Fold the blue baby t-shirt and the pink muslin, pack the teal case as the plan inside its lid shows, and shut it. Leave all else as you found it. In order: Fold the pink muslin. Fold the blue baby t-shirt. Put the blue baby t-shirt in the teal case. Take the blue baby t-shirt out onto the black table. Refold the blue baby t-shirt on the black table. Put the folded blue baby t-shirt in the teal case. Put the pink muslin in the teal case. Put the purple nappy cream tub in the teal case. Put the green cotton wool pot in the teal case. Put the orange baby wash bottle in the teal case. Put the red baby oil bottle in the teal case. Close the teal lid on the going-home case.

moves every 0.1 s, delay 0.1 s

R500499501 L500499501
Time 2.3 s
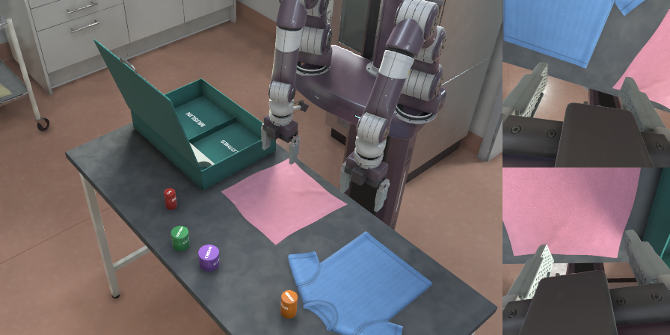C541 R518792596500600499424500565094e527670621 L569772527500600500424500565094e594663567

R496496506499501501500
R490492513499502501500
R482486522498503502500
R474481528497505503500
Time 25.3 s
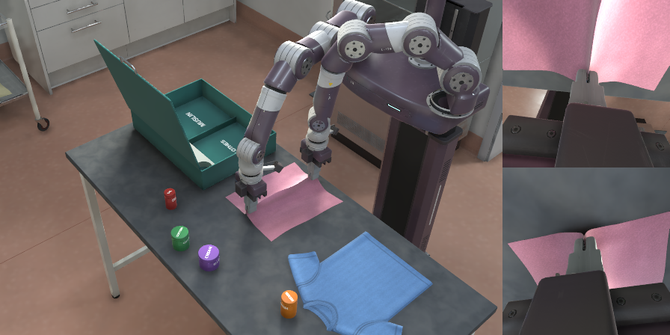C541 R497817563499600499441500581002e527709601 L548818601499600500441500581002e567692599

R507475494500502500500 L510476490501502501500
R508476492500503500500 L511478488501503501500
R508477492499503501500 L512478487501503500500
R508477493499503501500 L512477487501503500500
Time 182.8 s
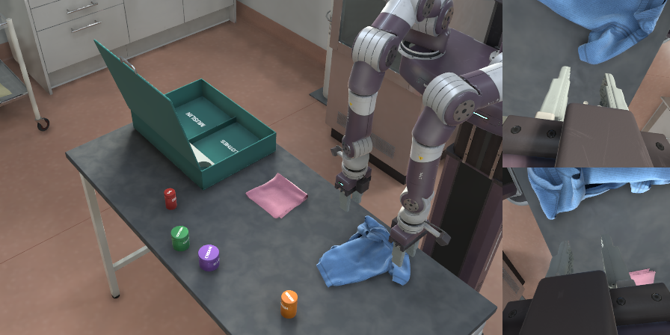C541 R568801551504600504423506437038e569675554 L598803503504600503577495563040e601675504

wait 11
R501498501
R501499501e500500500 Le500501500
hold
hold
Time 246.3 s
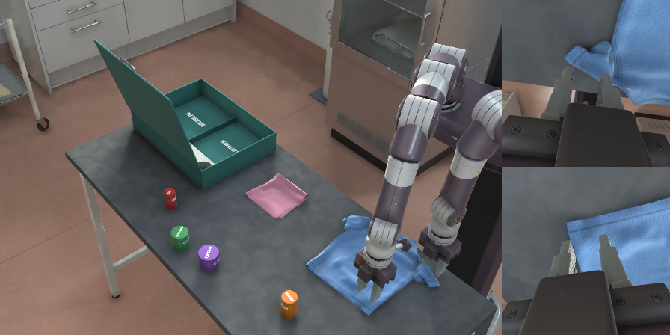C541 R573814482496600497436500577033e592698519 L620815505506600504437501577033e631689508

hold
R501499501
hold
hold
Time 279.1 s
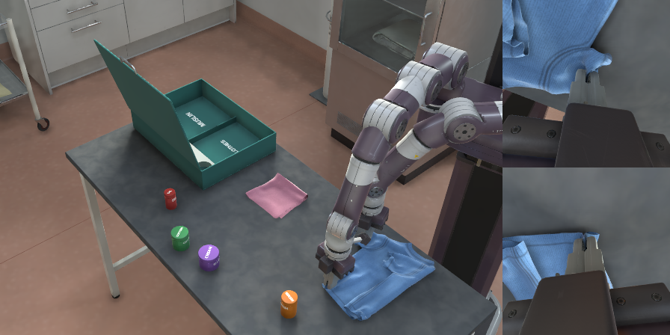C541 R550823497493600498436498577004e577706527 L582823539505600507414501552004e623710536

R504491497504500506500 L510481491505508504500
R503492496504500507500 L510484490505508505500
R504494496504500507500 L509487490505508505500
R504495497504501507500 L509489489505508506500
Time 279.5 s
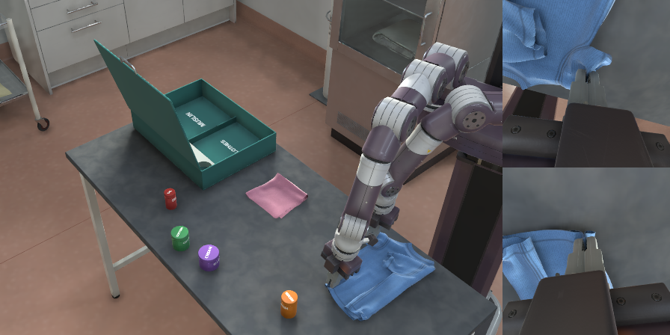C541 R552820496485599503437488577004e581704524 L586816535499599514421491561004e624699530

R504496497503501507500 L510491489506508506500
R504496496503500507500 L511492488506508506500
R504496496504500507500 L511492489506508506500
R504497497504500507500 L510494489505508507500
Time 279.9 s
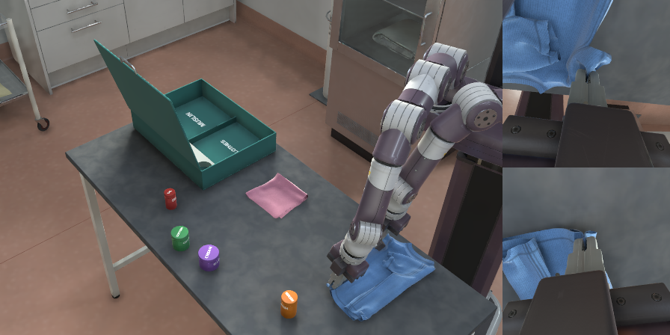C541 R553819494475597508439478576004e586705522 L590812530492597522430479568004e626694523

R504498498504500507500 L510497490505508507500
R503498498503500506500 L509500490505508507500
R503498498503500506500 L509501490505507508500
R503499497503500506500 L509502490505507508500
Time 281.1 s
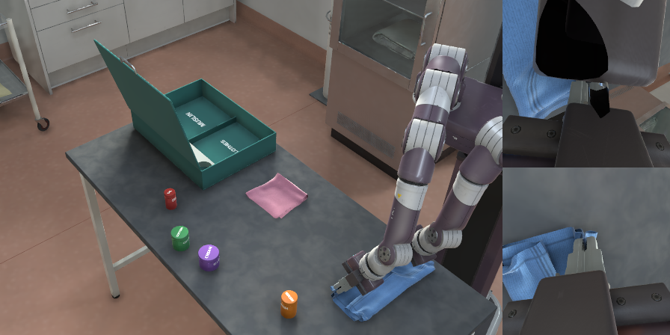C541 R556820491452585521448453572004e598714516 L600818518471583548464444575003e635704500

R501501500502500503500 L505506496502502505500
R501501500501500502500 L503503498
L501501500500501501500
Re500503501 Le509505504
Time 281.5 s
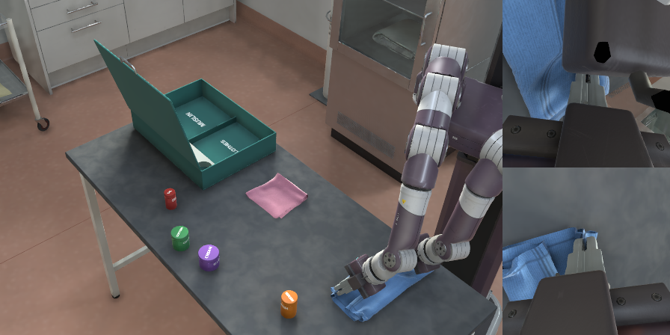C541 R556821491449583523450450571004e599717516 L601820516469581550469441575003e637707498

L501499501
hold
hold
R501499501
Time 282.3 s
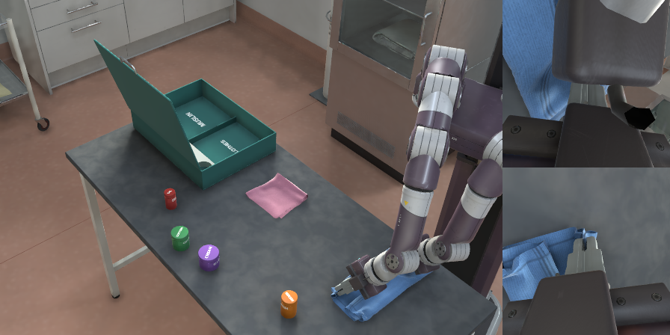C541 R557821490445580524453447570019e602719515 L601820516468579552469439573008e640708498

R503497498501500503512 L502498499501500501525
R501496499 L502497499
R501496500500500500500 L502496499
R502497500499500499500 L502497499499500500500
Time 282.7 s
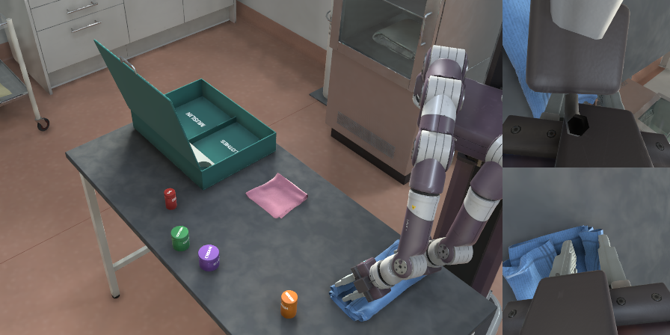C541 R557820489443578524454445570031e603719515 L602819516467578553470438573033e640708497

R502498500498499498500 L502499499498500499500
R504499498496499495500 L504500496495500496500
R507499494494500491500 L506501493492500493500
R509499493493500488500 L508502491489500491500
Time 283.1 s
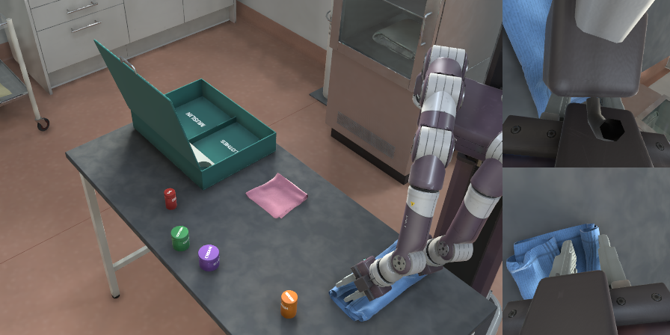C541 R559820487448583520450452572031e602715515 L603819513472583547467445577033e639705498

R509500492493499487500 L509503489488501490500
R510501492492499487500 L509503487487501489500
R510501491492499487500 L509503485486501489500
R511501490492499486500 L509502485487501490500
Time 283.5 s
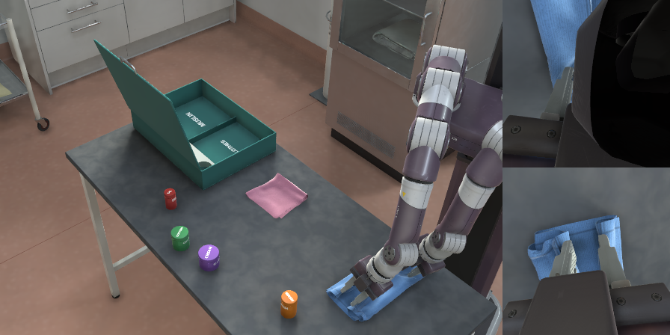C541 R563820484464593510442470576031e598710516 L606821508485594532461465585033e637701501

R510500490492499486500 L510501485488501490500
R509499490492500487500 L510500485489500491500
R509497491493500488500 L509498485489500492500
R507491494494499491500 L509493486490500493500
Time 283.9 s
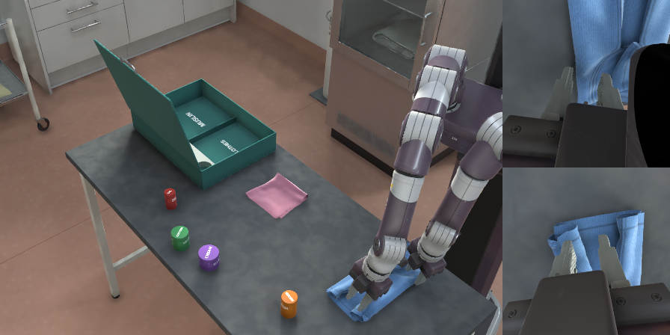C541 R566820479482598499438489578031e594707518 L610821501497599517459484590033e634698503

R504485496495499493500 L508487487491501493500
R501479501496500494500 L508480489493501494500
R498475506498500494500 L507476492494500495500
R495475508500500495500 L505475494496500496500
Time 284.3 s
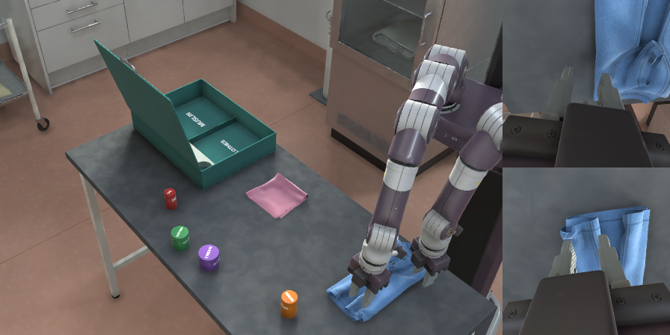C541 R566812479491599493437499577031e590699520 L612814496505600507459496591033e634691504

R494478509501500497500 L503478496
R497487506 L502486498
R500495503
hold
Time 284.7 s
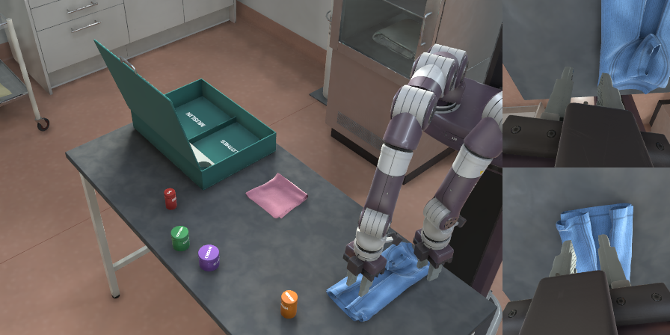C541 R565806482493600494436500577031e589694522 L613808495507600505459498591033e635686505

hold
L499500505500499500497
L496500510499498500493
L493501515498497499500
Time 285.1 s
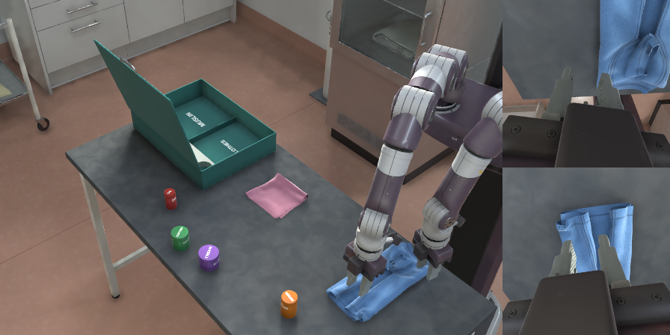C541 R565806481493600494437500577031e589694522 L611808498507600504457499590026e634687506

L491502518497496498495
L490502520497495498500
L489501520498495499495
L490501519498496499500
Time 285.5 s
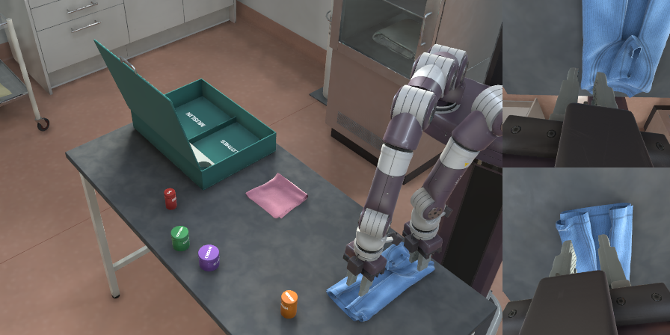C541 R565806482493600494436500577031e589694522 L607809505510600501451503587017e631688514

L490501519498496498495
L490501520497496498500
L491501518497496499500
L495501511499497500500
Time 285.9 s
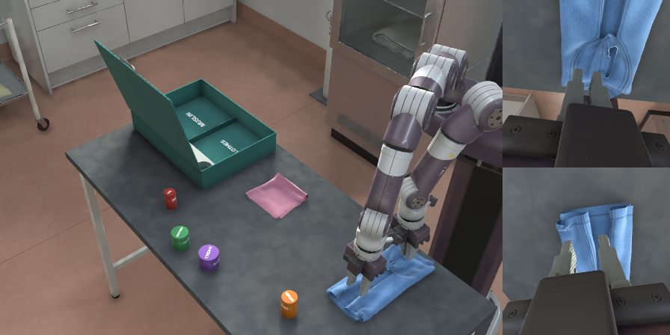C541 R565806481493600494437500577031e589694522 L603810513513599498447509584012e628691521

hold
L501499501
L501499500500500500497
L498501506499499499500
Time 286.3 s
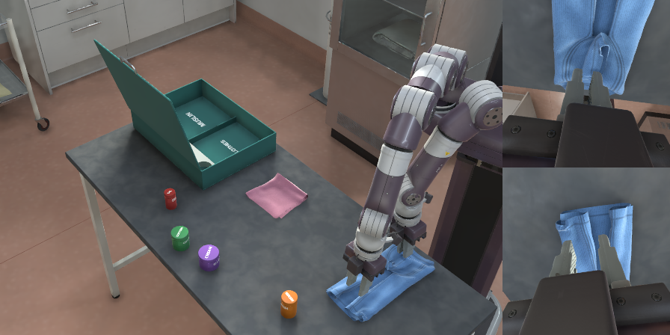C541 R565807481493600494437500577031e589694522 L602810513513599498446508583008e628691522

L494503513497497499500
L491506516495496498500
L490509516494495497500
L492511514494495497500
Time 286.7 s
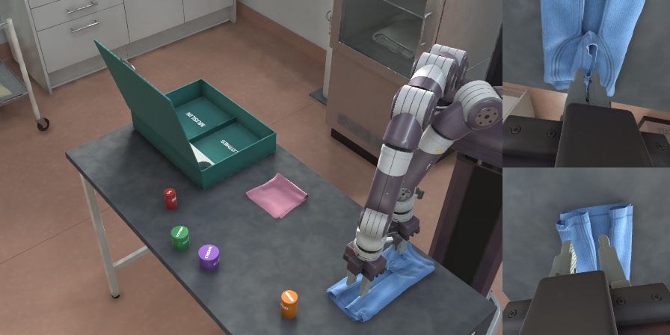C541 R565806482493600494437500577031e589694522 L598813519516598493442515580007e626697528

L493513512494496498500
L496515507495497498500
L500518502496499498500
R502499500 L500499500500500500500
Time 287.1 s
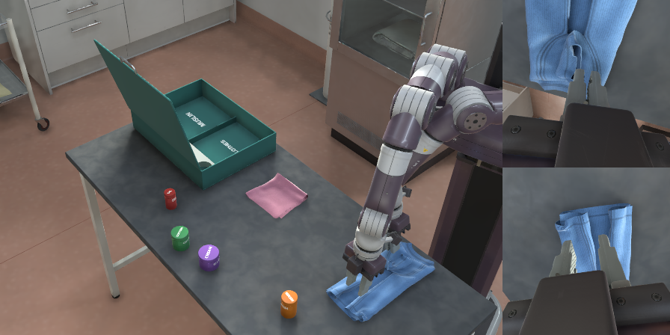C541 R564806482493600494437500577031e589694522 L597816522519597489439521577007e625702532

hold
L502499501500500500500
hold
hold
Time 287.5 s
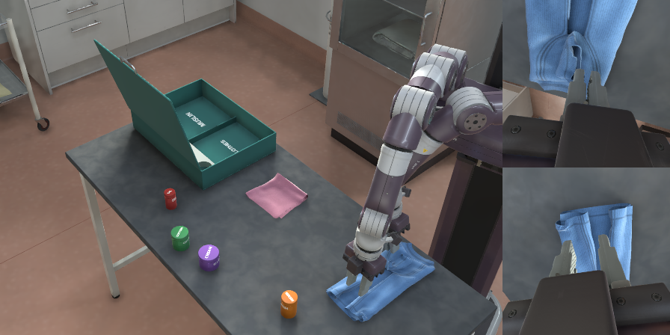C541 R564806482493600494437500577031e589694522 L596816522519597488439521576007e625702532

R498499509501498500500
R494498518501495499500
R489496527502492498500
R486496534502491498503
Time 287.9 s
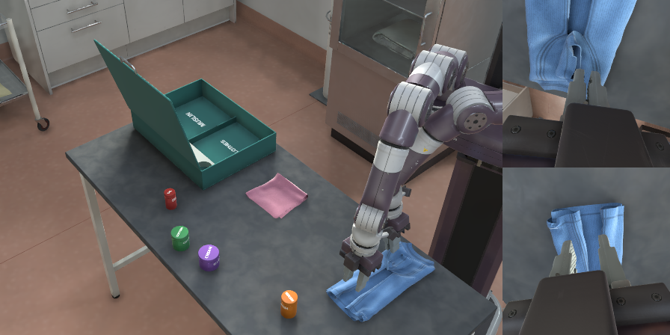C541 R561806488495600495432500573031e585691525 L596816522519597488439521576007e625702532

R485496537503490498500
R486496537503490497500 L501500500
R488496535503490497500 L502505500501500501500
R490496532503489498500 L502510500501500502500
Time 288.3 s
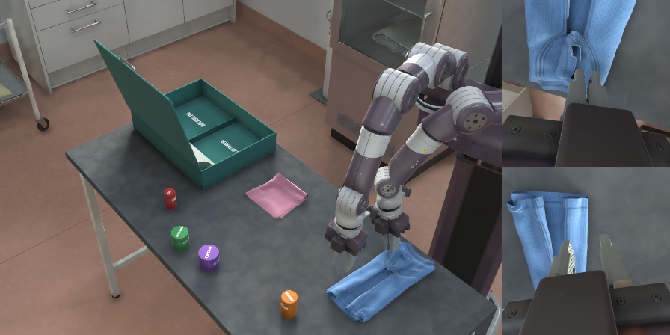C541 R555805503499600498422501562034e578687532 L596817522519598489439520576007e625703531

R494497528502487499500 L504513497502500503500
R498498523501486500500 L506513494
R501499521501485500500 L510509489
R503498519501484500500 L513505484501500501500
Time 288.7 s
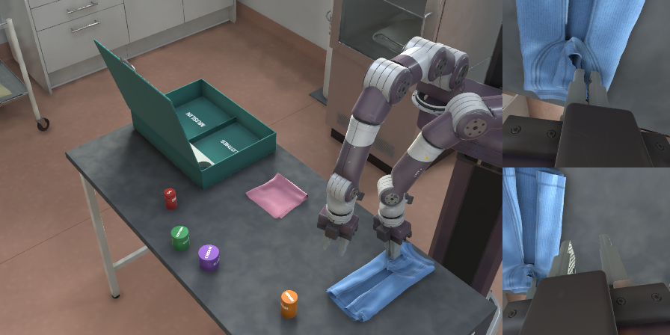C541 R553804514500600500411500545034e574684536 L598823519516598491438518577007e625706529

R503498518500484500500 L515502482502500502500
R503499519500484500500 L515500481502499502500
R504500519500485500500 L514499482503499502500
R503499518500485501500 L514500482503500502500
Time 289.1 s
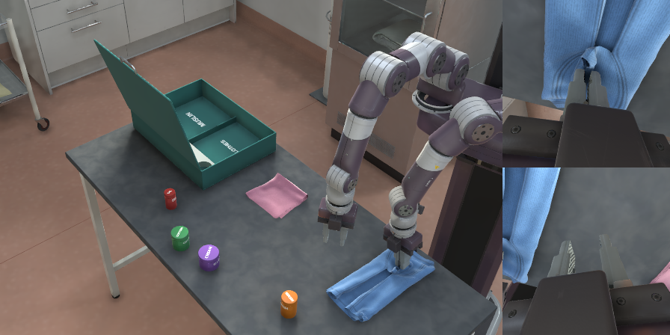C541 R553804521500600500403500523034e573682540 L604823512514599495437513577007e626703521

R503499515500488500500 L514500482503500502500
R502498510500492500500 L514498482503500502500
R502499505501496500500 L515495484504502502500
R502499502 L515491485505505503500
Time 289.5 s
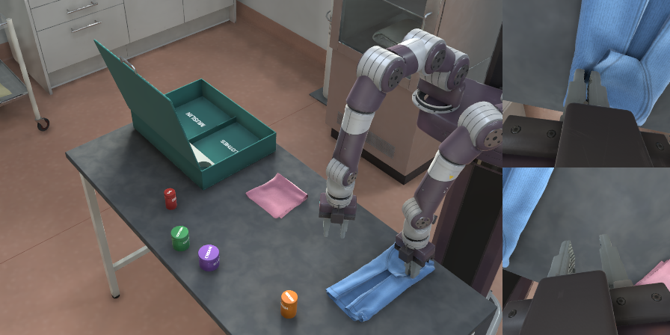C541 R554804526500600500400500510034e572681542 L610823505511599500438507578007e629700513

L513488486505506504500
L514488488505507504509
L514487492504509502500
L513485495502512501509
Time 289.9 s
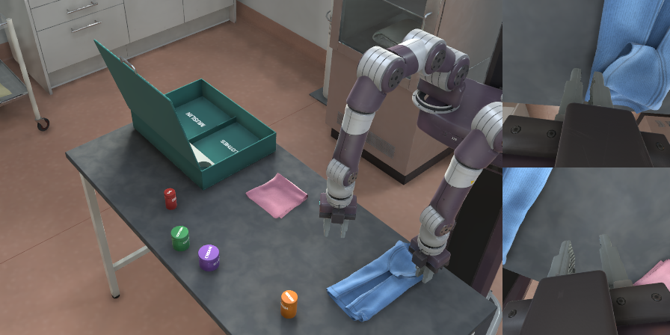C541 R554804526500600500400500510034e572681542 L615818499506600506447498585016e633694506

L513485496501513500500
L513485496501513500507
L513484496501514500500
L512485497501513500504
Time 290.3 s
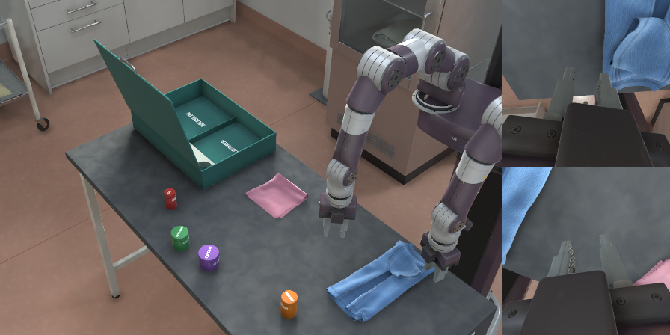C541 R554804526500600500400500510034e572681542 L620811498506600506464497593030e636687504

L511488498501510499500
L508491499501507499500
L504495499
L503498500500501500500
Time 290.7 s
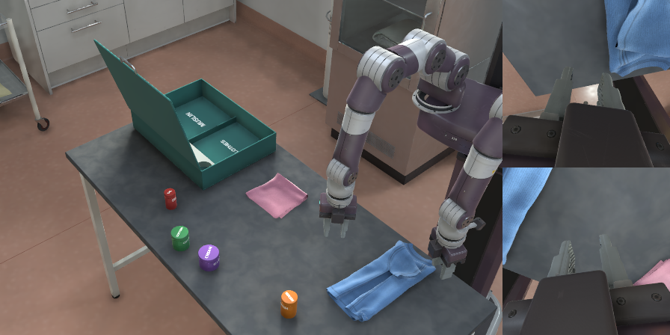C541 R554804526500600501400500510034e572681542 L623808497508599507475495597034e638684503

hold
hold
B499500499
B494501490
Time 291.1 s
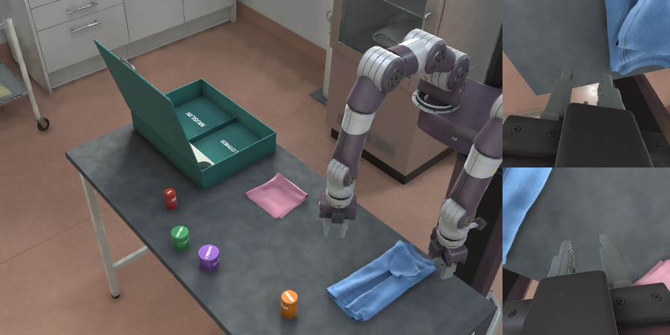C541 R554804526500600501400500510034e572681542 L623808497508599507475496597034e638683503

B484504474
L502499502 B474508456
B466510443
B462511437
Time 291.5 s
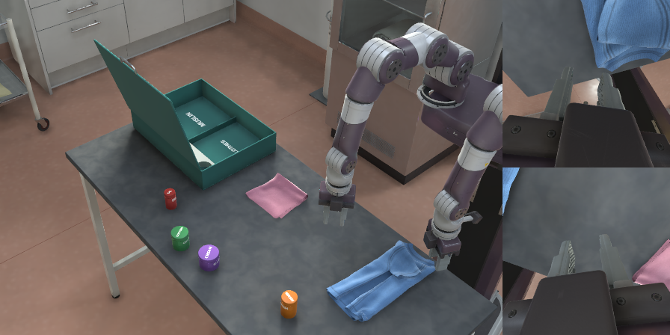C541 R557804546500600501402500521034e577681560 L622808509508599506486496599034e638683514

B463511439
B468509447
B476506460
R499501497500500500500 B488503479
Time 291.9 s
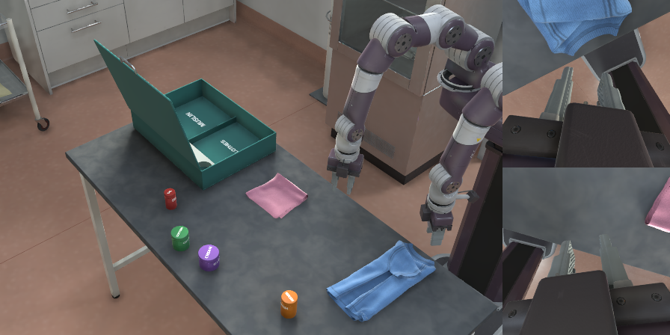C541 R565804574500600500407500536034e586681584 L624808527509600504502496600034e640684529

hold
hold
hold
hold
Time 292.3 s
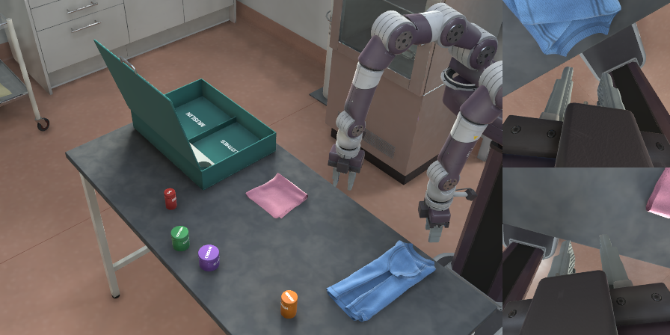C541 R565805574500600500407500537034e587681585 L623808528509599504503495600034e640684530

R503497502
hold
hold
hold
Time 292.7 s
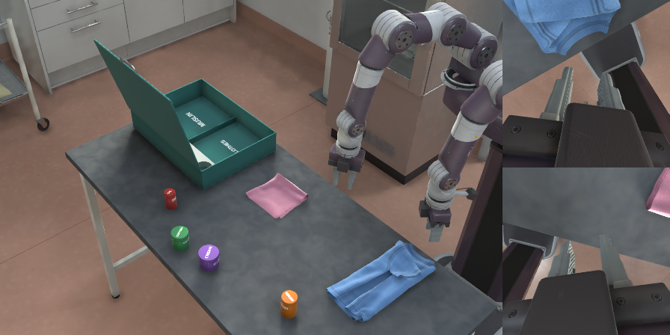C541 R565804575500600500407500537034e587681586 L624808528509600504503496600034e640684530

R504499495500496500500 L500500497500503500500
R509499491500492500500 L501500496500506501500
R514500486500488500500 L501500494501510502500
R516500483500485500500 L501500492501512502500
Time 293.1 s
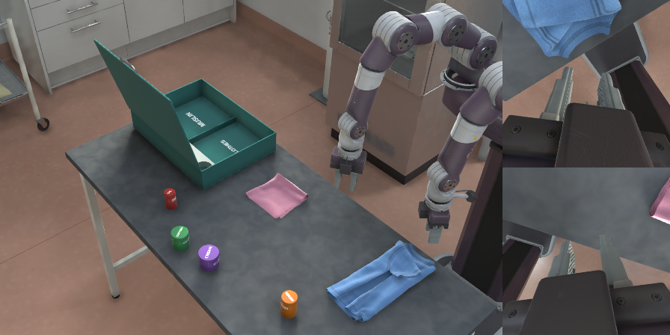C541 R568804572500600500404500527034e589681583 L623808526508600504511495599034e640684529

R517500481500484499500 L500500490501513501500
R517500481500484499500 L499500490501513501500
R517501481500484499500 L499500491501513502500
R517501481500483499500 L499500491500513502500
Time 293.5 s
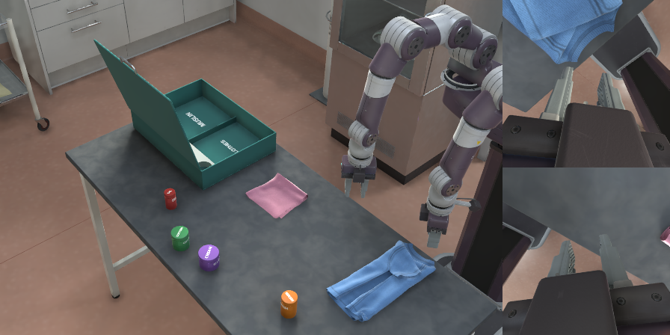C541 R575805564501600501400501504034e593681576 L623809522507600504530494595034e641684526

R517500481500483499500 L500500491500513502500
R516500481499484500500 L500501491501513502500
R516500481499484500500 L499501491501513501500
R517500481500484499500 L499500491500513501500
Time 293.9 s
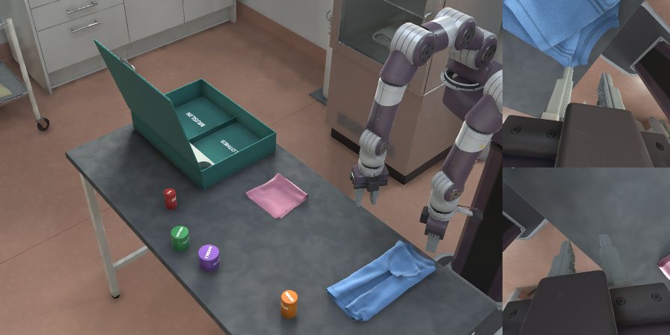C541 R581805555501600501402502479034e597682569 L622809519506600504548493588034e641685523

R517501481500483499500 L499500491500513502500
R516501481500483499500 L499500491501513502500
R516500482499484499500 L500500491501513502500
R516500481499484499500 L499500492501513502500
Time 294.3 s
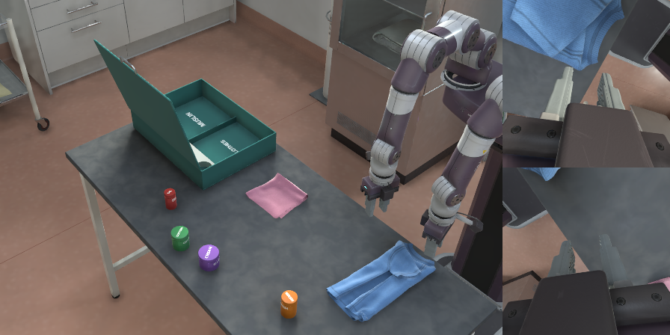C541 R588806547502600502410503456034e603683563 L621810515504600504564494577034e642686520

R517502481500484499500 L499501492500513502500
R518504480500484499500 L499503493500512502500
R520508478498489499500 L498506494501508503500
R521512477496494499500 L497508496501505503500
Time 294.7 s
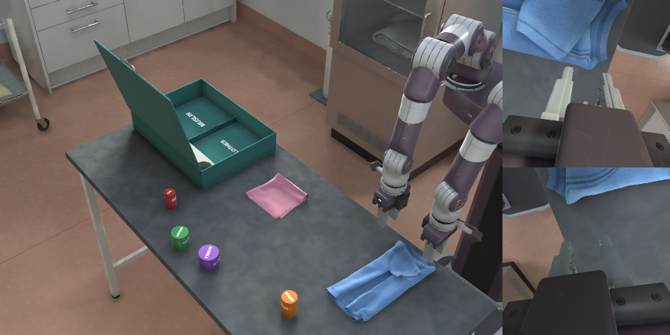C541 R596808538503600502422504438034e608686557 L620811512502600505576495565034e642688518

R519513481496498499500 L497508498500502503500
R514510486496499499500 L497507500500500503500
R507505493497500499500
L500500501
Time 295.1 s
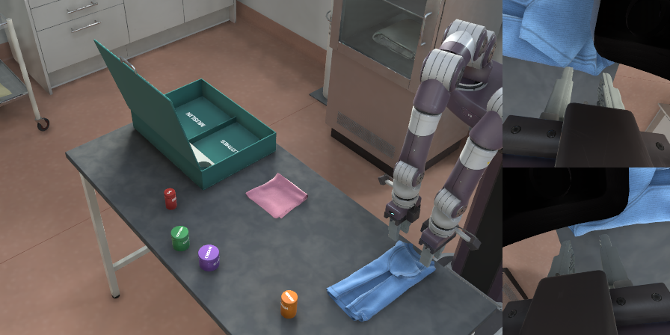C541 R601813532504600498423502436034e612690554 L619814511499600506577497564034e642690517

L500499500
R501499501
hold
hold
L501499501
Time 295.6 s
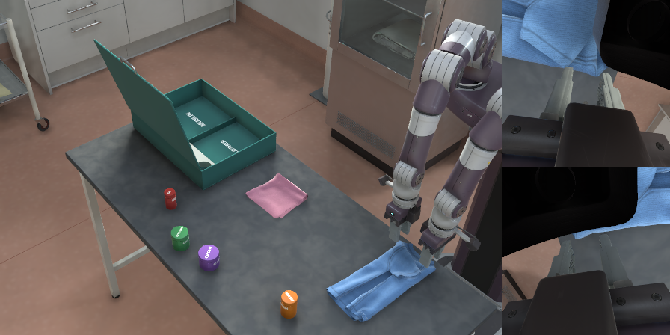C541 R602813532505600497423502436034e612690554 L619814511499600506577498564034e642691517

L500499502
hold
hold
hold
